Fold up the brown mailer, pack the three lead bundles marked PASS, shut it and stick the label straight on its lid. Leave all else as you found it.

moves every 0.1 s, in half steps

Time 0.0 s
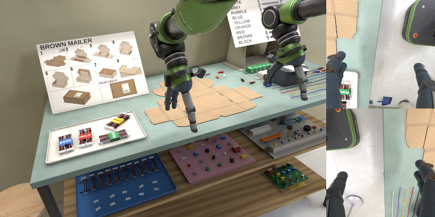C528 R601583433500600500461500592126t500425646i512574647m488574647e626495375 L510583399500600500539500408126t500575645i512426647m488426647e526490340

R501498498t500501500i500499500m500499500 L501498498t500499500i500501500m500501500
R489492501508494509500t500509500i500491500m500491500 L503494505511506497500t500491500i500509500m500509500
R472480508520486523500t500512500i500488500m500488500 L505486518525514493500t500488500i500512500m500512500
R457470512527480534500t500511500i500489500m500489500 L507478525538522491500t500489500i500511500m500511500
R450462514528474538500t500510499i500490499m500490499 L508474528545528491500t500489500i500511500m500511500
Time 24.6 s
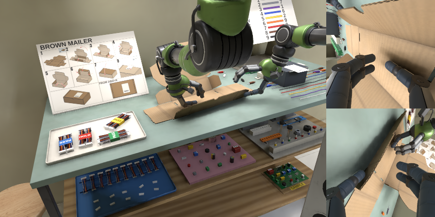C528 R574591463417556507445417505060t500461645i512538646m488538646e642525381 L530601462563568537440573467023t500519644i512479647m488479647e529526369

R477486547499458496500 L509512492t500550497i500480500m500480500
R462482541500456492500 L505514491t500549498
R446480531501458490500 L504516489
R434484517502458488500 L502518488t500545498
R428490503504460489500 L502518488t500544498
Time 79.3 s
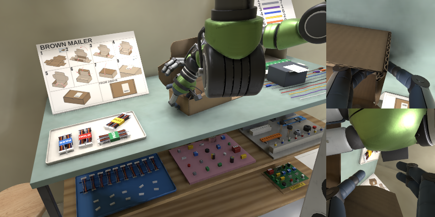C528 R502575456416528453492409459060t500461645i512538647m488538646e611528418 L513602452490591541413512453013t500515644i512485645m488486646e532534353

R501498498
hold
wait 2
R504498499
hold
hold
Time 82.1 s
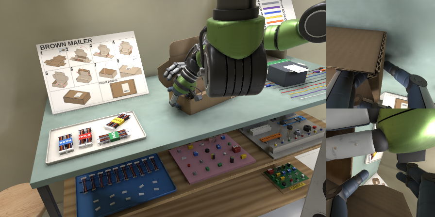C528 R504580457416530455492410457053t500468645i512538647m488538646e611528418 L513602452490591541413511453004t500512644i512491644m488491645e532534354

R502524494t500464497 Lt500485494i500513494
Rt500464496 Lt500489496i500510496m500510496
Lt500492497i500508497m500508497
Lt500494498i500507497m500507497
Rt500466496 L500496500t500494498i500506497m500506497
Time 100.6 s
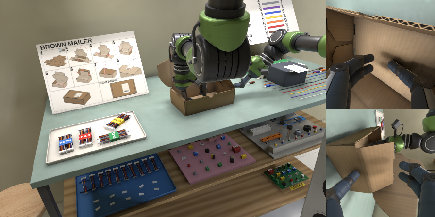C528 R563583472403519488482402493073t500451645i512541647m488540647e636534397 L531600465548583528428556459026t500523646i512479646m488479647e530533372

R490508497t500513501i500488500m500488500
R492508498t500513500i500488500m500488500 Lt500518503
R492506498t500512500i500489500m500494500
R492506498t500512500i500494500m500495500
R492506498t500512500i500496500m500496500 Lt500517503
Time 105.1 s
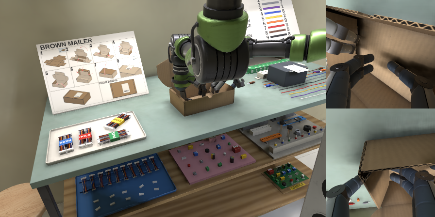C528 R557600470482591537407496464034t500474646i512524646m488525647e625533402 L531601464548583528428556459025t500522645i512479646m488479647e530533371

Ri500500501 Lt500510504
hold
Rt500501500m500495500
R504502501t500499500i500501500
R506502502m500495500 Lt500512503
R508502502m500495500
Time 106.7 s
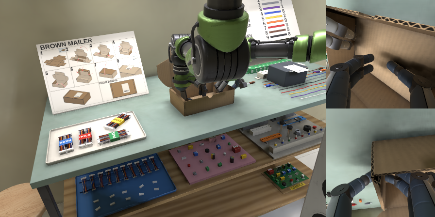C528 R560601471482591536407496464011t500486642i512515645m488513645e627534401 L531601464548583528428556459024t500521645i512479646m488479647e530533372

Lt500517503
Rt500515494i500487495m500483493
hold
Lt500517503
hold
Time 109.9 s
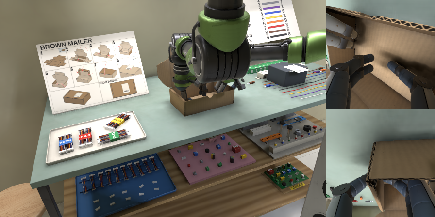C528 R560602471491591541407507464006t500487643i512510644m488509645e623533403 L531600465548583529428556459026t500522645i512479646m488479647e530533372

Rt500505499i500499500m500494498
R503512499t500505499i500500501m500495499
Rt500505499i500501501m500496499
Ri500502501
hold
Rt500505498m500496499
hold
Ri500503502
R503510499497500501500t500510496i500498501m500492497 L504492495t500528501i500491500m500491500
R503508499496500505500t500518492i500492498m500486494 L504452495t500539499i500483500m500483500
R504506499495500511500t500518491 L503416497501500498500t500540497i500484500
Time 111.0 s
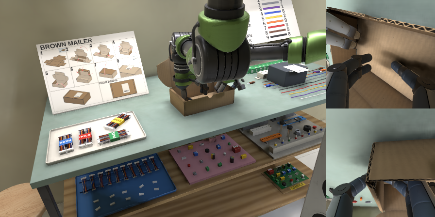C528 R560602471490591540407505464006t500486644i512510644m488508645e623533403 L532598464549583528428556459048t500537647i512472647m488472647e530533371

R504502499494500513500t500519491i500491497m500485493 L508396500504502495500t500530496
R504500499495500515500i500492498 L522402511512508487500t500495500
R503498499495500515500t500517492 L540426521527518475500t500481502
R503496499496500513500 L554448529539524464500t500478502
L562462536545528457500t500487500
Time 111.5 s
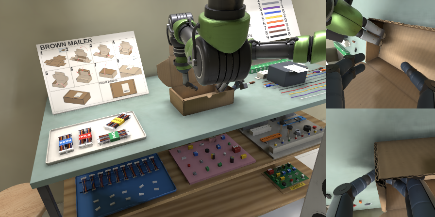C528 R560602471481591536407496464004t500488643i512510645m488509645e627534401 L536581467557575532431566469069t500548646i512462646m488463647e530534369

L567466540547530456500
Rt500511496i500494498m500488495 L569470542548530454500
Rt500509496i500495498m500489495 L569474540547526458500t500499500
L569480540544524461500
Rt500510496 L572490537534518471500
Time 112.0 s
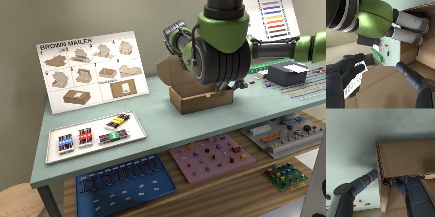C528 R560602471479591536407493464005t500488643i512510645m488509645e628534401 L552573476585538536456589511060t500539645i512462646m488462647e530533370

L575506534521510481500
L563514526
L541512515
hold
hold
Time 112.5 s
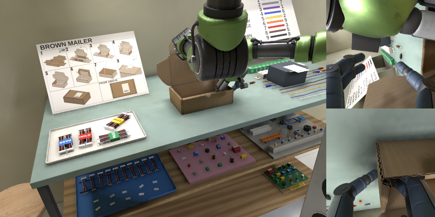C528 R560602471479591536407493464005t500488643i512510645m488509645e628534401 L563574482590527535464591521060t500539645i512462646m488462647e530533373

hold
hold
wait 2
R504502499
hold
hold
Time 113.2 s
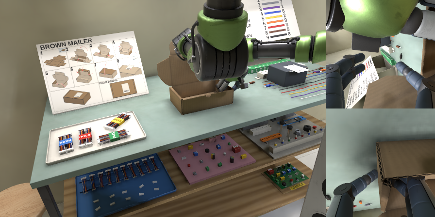C528 R560602471479591536407493464005t500488643i512511645m488509645e628534401 L564575482589527535464591520060t500539645i512462646m488462647e530533373

hold
hold
L499510497
Rt500511496i500494498m500487495 L497520497
L497526497
L497524497
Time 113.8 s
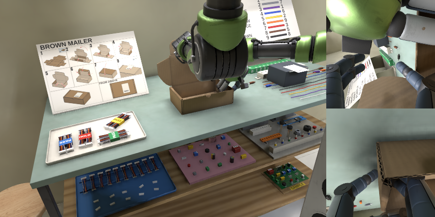C528 R560602471479591536407493464004t500489643i512511645m488509646e628534400 L563578482589527535464591520060t500539645i512462646m488462647e530533373

Rt500513494i500492497m500485493 L499520497
Rt500515493i500490496m500484492 L499518497
Rt500510496i500493498m500487494 L499522496
Rt500512494i500492497m500486493 L499524496t500505500
Rt500515493i500490496m500484492 Lt500509501
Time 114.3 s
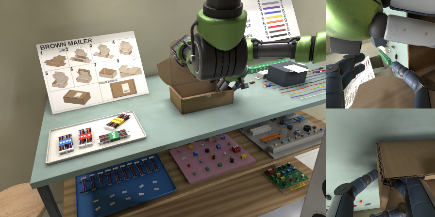C528 R560602471479591536407493464004t500489643i512510645m488509646e628534401 L562580482589528536463591521050t500530644i512462646m488462647e530533374

Rt500517491i500488495m500482491 Lt500513501
Rt500517492 Lt500517501
Lt500520501
Lt500522501
Lt500524501
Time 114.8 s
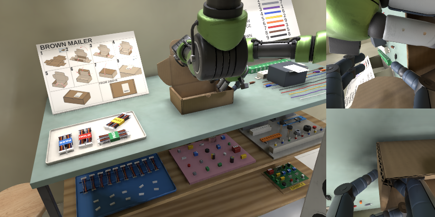C528 R560602471479591536407493464004t500489643i512510645m488509646e628534401 L562580482589528536463590521050t500529644i512462646m488462647e530533374

Lt500525501
Lt500527501
Lt500528500
Lt500529499
Lt500529498
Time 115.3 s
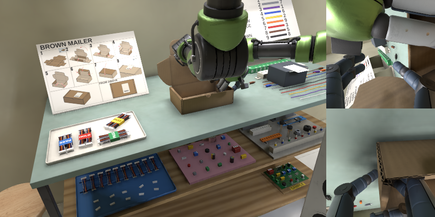C528 R560602471479591536407493464004t500489643i512510645m488509646e628534401 L562580482589528536463590521054t500533645i512462646m488462647e530533374

Rt500515493i500489496m500483492 Lt500530498
Rt500511495i500492497m500486493 Lt500530498
Rt500509497i500494498m500487494 L501520496t500530498
R501498498t500507497i500495498m500488494 Lt500531497
Rt500506498i500496499m500489495
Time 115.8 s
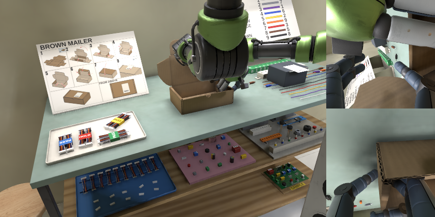C528 R560602471479591536407493464005t500488643i512511646m488509646e628534401 L562580482589528536462590521057t500536645i512462646m488462647e530533374

Rt500506498i500497499 Lt500531497
Rt500505498i500498499m500490495 Lt500531497
hold
Rt500505499m500491496 Lt500531496
hold
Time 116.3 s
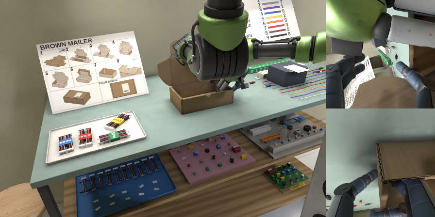C528 R560602471479591536407493464006t500488644i512511646m488509646e628534401 L563580481589529536462590521059t500539646i512462646m488462647e530533374

Ri500498500
Rt500503499i500499500m500495498 L501514498499504497500t500501501i500507500m500507500
Rt500500499i500499500m500499500 L503498497499510497500t500491500i500512500m500512500
R500498500t500499500i500501500m500501500 L499478496499516497500t500489500i500512500m500512500
R500498500t500497500i500503500m500503500 L492454493499514496500t500488500i500512500m500511500
Rt500496500i500505500m500504500 L473448485495506503500t500496499i500502499m500502499
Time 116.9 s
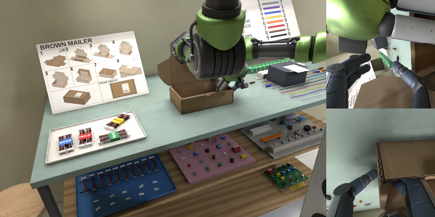C528 R560602471479591535407493464009t500486644i512512646m488511647e628534400 L562577481591528530464591522037t500528646i512474647m488475647e530533376

Rt500492500i500509500m500510500 L449466469483494514500t500489497i500508498m500508498
R501496498t500484501i500516500m500518500 L425488458473484525500t500498500i500501500m500501500
Rt500480501i500520500m500521500 L409506451465476533500t500491498i500507499m500507499
R500486500501502498500t500485501m500516500 L401518448461474538500t500501501i500500501m500500501
R500464500503504497500i500509500 L398522449458472539500t500496499i500503500m500503500
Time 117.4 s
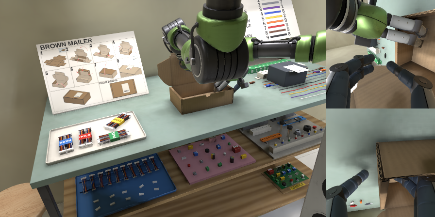C528 R560601471480591536407493464050t500466645i512533646m488532647e628534400 L547575473581549532448585501022t500520644i512481646m488481646e529533371

R501440498506508495500 L406532452460472540500t500502501i500498501m500498501
R501422498506510494500 L423546459467470538500t500502501
R501412496505514497500 L444566470478470537500
R498408493499520510500 L467584484489472534500
R498408487492526527500 L485588493497472530500
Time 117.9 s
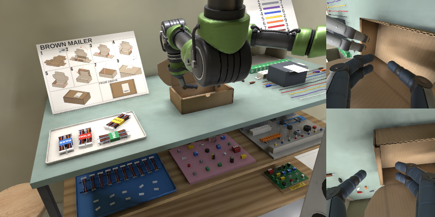C528 R560585470484590540404495472055t500463646i512536646m488535647e628534401 L531586466558574534431567472026t500522645i512479646m488479647e530534368

R495406482482532545500 L497574497500474527500
R494406477478534558500 L502556501502476521500
R493406477477536566500 L504542499503480518500
R486408483476536570500 L504534499503484511500
R476412497476538570500 L503530499500486508500
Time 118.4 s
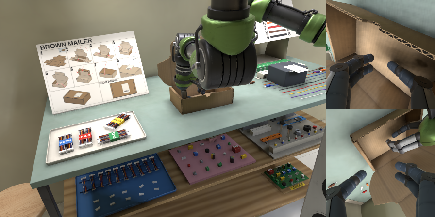C528 R558566466457583535411455499055t500463646i512536646m488536647e633534398 L530599466540581543427556460026t500522645i512479646m488479647e531534364

R462418515473538567500 L500522500501490504500
R446424531468540561500 L500514500
R437430547468538557500
R435440559467536551500 Lt500505502
R443458570473528540500 Lt500507503
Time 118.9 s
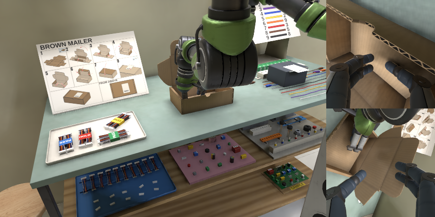C528 R546550473433566534443425534055t500463646i512536646m488536647e629534403 L530601466536582544428554457021t500517643i512479646m488479647e531534364

R454484580480518523500 Lt500508503
R469514574490508512500 Lt500509503
R484538552499502504500 Lt500510503
R494546527503500503500 Lt500511504
R500532508 Lt500512504
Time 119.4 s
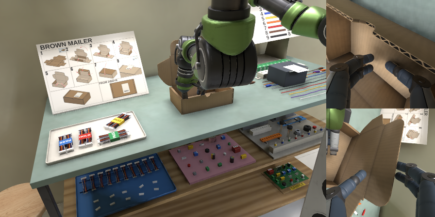C528 R539552486429561535454423544055t500463646i512536646m488536647e623532412 L530601466536582544428554457021t500518644i512479646m488479647e532534364

Lt500513504
Lt500513504
Lt500513504
Lt500514504
Lt500515504
hold
Lt500516503
R499498502
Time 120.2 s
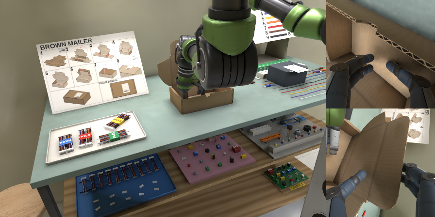C528 R539554486429561535455422543055t500463646i512536646m488536647e623532411 L530601466536582544428554457023t500519645i512479646m488479647e532534364

Lt500517503
hold
Lt500518503
Lt500518504
hold
R498500499504498501500t500503500i500497500m500496500 L501512498t500518504
R497500501518492503500t500512500i500488500m500488500 Lt500519504
R497502503535484509500t500512500m500488500
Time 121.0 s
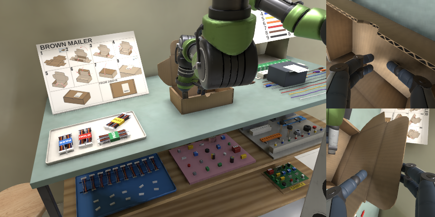C528 R539554487428559536455420540048t500467646i512533646m488532647e624532410 L530601466536582544428555457024t500520645i512479646m488479647e532534364

R501504498548480515500t500512500i500488500m500488500
R505506489555476517500t500503499i500499500m500498499 Lt500520503
R507508485559476518500t500513496i500490498m500493498
R507508485559476518500t500521492i500483495m500488495
R509510486559476518500t500524491i500479494m500485495 Lt500520503
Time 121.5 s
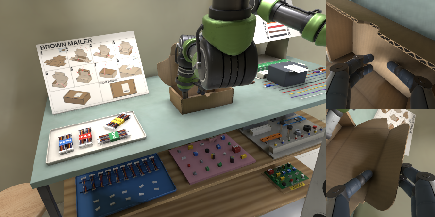C528 R539555485416536541461408501026t500480643i512527647m488518645e634534398 L530600467536582545428555457025t500521645i512479646m488479647e532534364

R510516487559476518500t500519492i500479493m500487495
R512520489559476518500t500514495i500478493m500491498
R511520491561476519500i500478493 Lt500521503
R510522495561476519500t500512496i500478492
R509524497559476518500t500510497i500479493
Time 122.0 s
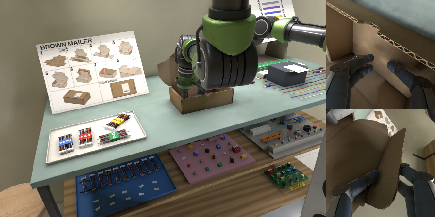C528 R541558482406508534477413457007t500490640i512524647m488504641e642534388 L530600467536582545428555458025t500521645i512479646m488479647e531534364

R511524499554480515500t500506499i500482494m500501501
R510522501546484512500t500502500i500483495m500503502 L499514496498500499500
R508522500541486511500t500499502i500487497m500505503 Lt500521503
R508518502529490507500t500494503i500491498m500507503
R507514504t500493503i500494498m500507503 Lt500522504
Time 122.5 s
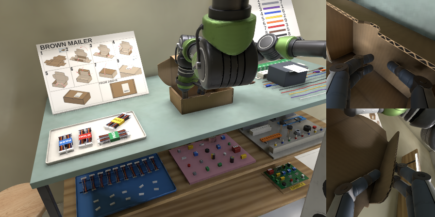C528 R542561481403489521492430429007t500491642i512520647m488509644e641534388 L530600467536582545428555457025t500521645i512479646m488479647e531534364

Ri500496499m500506502
Rt500495501i500497499m500505501
Rt500496501i500497499m500504501 Lt500522503
Rt500496501i500497499
R498502499496500499500t500496501i500498499m500502501 Lt500529501i500494500m500494500
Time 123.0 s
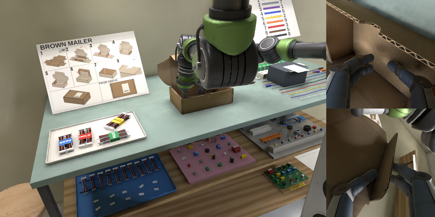C528 R543562482403488520493432427017t500485644i512522647m488516646e641534388 L530600467536582545428555457026t500522646i512479646m488479647e532534364

R497496495485504495500t500491501i500502499m500507500 Lt500540498i500485500m500485500
R499490491473508492500t500485501i500508499m500513500 L499514496t500545497i500484500m500484500
R501486490466512489500t500483501i500510499m500515500 Lt500545497
R504484489458518487500t500484501i500508500 Lt500542497
R511480485447524483500t500488500i500506500 L495520490t500539497
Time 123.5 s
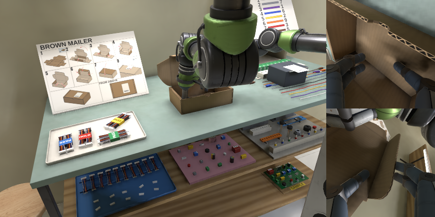C528 R544559480404500529483419444047t500468645i512533647m488531646e644533385 L531599468535582545428555458055t500534644i512463647m488463647e532534365

R528474477439528481500t500491500 L495522490t500537497
R557472463437528480500 L495522490t500537497
R577472455448522480500t500501500
R576472459469508480500t500504500i500498500 L495520490
R559474472494492479500 L495512490
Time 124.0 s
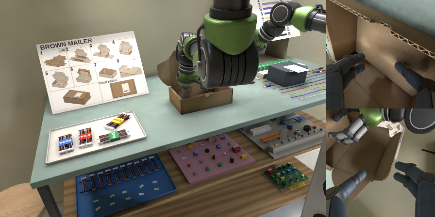C528 R557554473411525539465409479053t500464645i512535647m488532646e649532378 L531598468535582545428554457058t500537644i512462646m488462647e532534365

R540478494517476478500i500498500 L493492487
R527484506532464477500 L491468482
R522488515542460473500 L484442472t500527497
R523492520546460473500 L472420462501504498500t500515498
R525494520547460471500 L457410457504514501500t500486502
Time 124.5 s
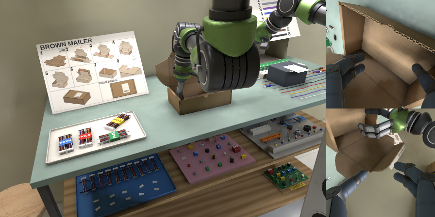C528 R563551474409534523458425448051t500465645i512534647m488532646e647532376 L527588463536582544427554458090t500569643i512462646m488462647e532534361

R526498523547462469500 L437422453506530506500t500473503
R528502525546462466500 L409448455508552513500t500474502
R528508530547464464500 L384474455509570524500t500484501
R527512534545466462500 L361492455509578532500
R529512536544468461500 L350504449505576539500t500497500
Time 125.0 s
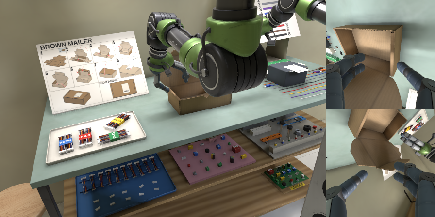C528 R569553480415551513462459417051t500465645i512534647m488532646e643533380 L506579453541585532411545496061t500540646i512462646m488462647e532534357

R529512536544468459500 L345512447501572544500
R532514537545470457500 L345518445498566547500
R534514540543472455500 L346524444495560549500
R528512538538476459500 L348528444491554550500
R518508524525484474500 L348534444487548548500
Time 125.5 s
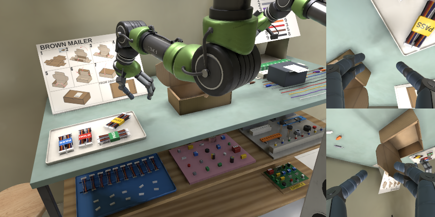C528 R575556489431571515475496403051t500465645i512534647m488532646e641533384 L473584442522596514409515538060t500539646i512462646m488462647e531534360

R509504511 L360542450486540546500
L391558460489530536500
L429562472492518527500
L465546485495510515500
hold
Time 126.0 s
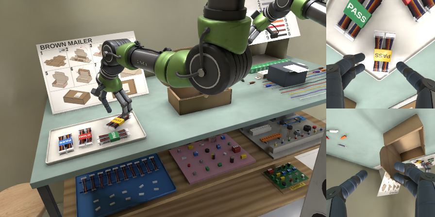C528 R576557490432572516476499403051t500465645i512534647m488532646e640533385 L454595435504600505415501553060t500539646i512462646m488462647e528534362

hold
L500502500
hold
hold
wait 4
R501500496
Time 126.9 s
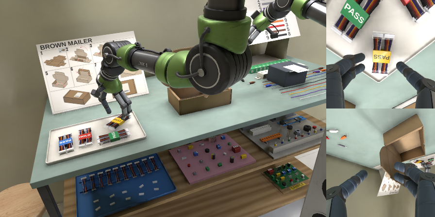C528 R576557490432572516476499403051t500465645i512534647m488532646e640533385 L453595435503600505415500553060t500539646i512462646m488462647e528534362

Re501494498 Le499494502
Re501486496 L501500498e497486501
R503500499e501476496 Le497476503
Re501466496 Le497466503
Re502458494 Le496458505
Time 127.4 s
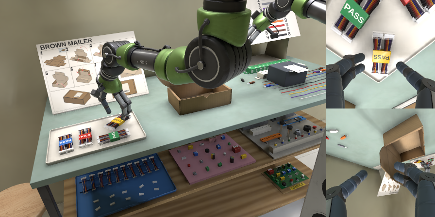C528 R576557489432572516476499403051t500465645i512534647m488532646e641530384 L453595435503600505415500553060t500539646i512462646m488462647e528531363

Re502452494 Le494454505
Re501450496 Le494450506
Re501450496 Le494450506
Re501450498 Le493450508
Re501454498 Le491454508
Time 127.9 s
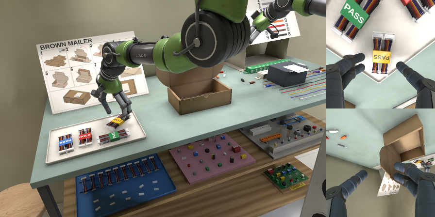C528 R576557490432572516477499403051t500465645i512534647m488532646e641520383 L453596435503600505415500553060t500539646i512462646m488462647e527520364

Re500460500 L503498499e493458508
R501498498e500466500 Le494466506
Re500476500 L503496499
hold
hold
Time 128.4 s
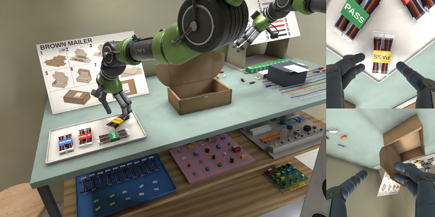C528 R576557489432572516476499403051t500465645i512534647m488532646e641513383 L454595435503600505415500553060t500539646i512462646m488462647e525514365

L501498498
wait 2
L500498500
R501498503 L501498503 B498501500
R501498509 L501498509 B496502500
R502498513 L502498513 B493503500
R503496518 L502498520 B491503500
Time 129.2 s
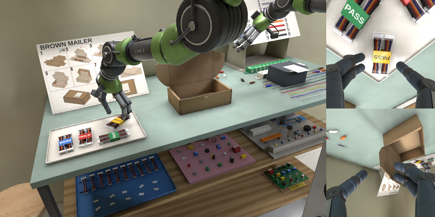C528 R576557489432572516476499403051t500465645i512534647m488532646e640513382 L454595435503600505415500553060t500539646i512462646m488462647e525514364

R503496524 L501498523 B489504500
R504498528 L502498528 B488505499
R503500532 L503498532 B487505499
R501498536 L502498534 B487505500
R501500536 L501498536 B487506500
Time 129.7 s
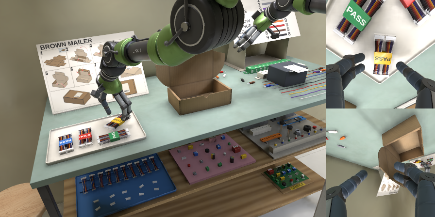C528 R576557488432572516476499403051t500465645i512534647m488532646e638514381 L454595434503600505415500553060t500539646i512462646m488462647e522513361

R502498534 L504498535 B487506499
R503500530 L503498532 B488505499
R504498528 L502498528 B490504500
R503498524 L503498524 B492503500
R502498520 L503498518 B494502500
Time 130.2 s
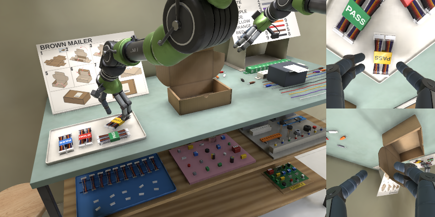C528 R576557489432572516476499403051t500465645i512534647m488532646e635514380 L454595434503600505415500553060t500539646i512462646m488462647e519512359

R502498513 L502498513 B496501500
hold
hold
hold
hold
